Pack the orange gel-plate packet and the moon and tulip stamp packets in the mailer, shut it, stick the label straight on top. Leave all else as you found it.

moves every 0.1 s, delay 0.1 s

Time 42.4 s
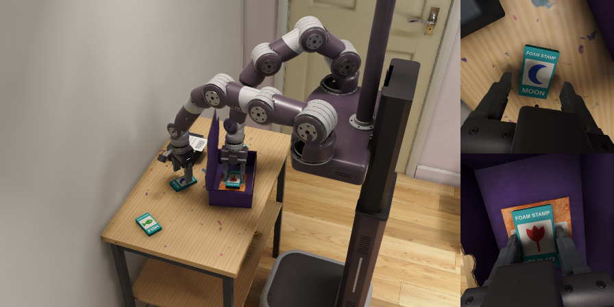C541 R500843613498598479401500510052e529723630 L453840614500600500560500420073e492728592

hold
R501500499500500500500
hold
R501499500
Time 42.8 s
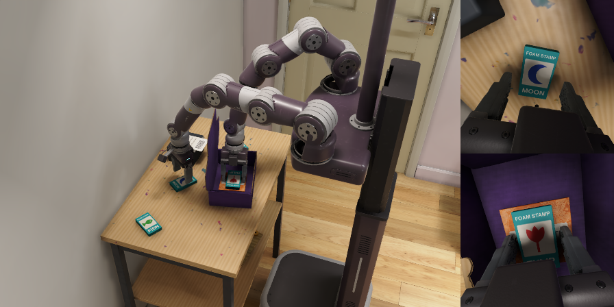C541 R500844613498598479401500510066e529724630 L453840614500600500560500420073e492728592

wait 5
R501500501
hold
hold
hold
L501501500500500501497
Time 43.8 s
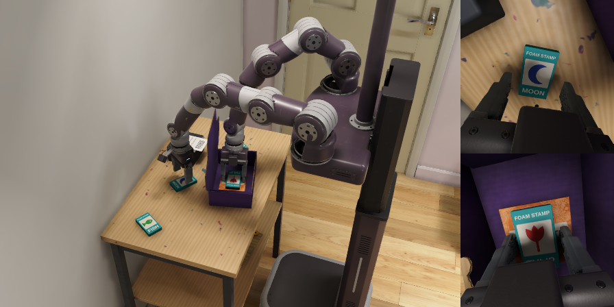C541 R500844613498598479401500510066e529724630 L453840614500600500560500420073e492728592

L501505500
L502511500500500500497
L502514500
R501499500 L501516500500500500497
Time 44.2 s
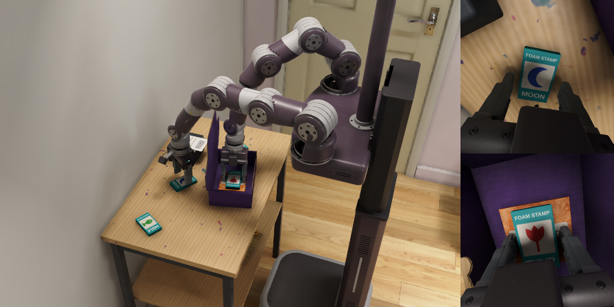C541 R500844613498598479401500510066e529724630 L453843614500600500560500420067e492731592

L501514500
L501510500
L501505500
hold
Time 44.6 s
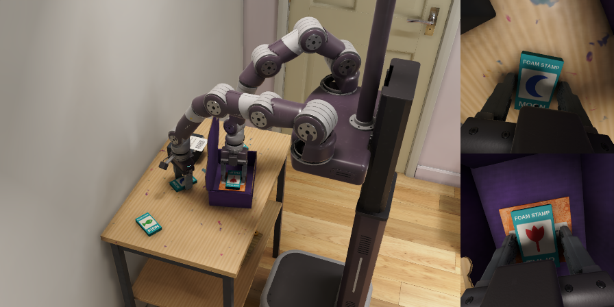C541 R500844613498598479401500510066e529724630 L453849614500600500560500420064e492737592

hold
L501499500500500500497
hold
L501499500500500500497
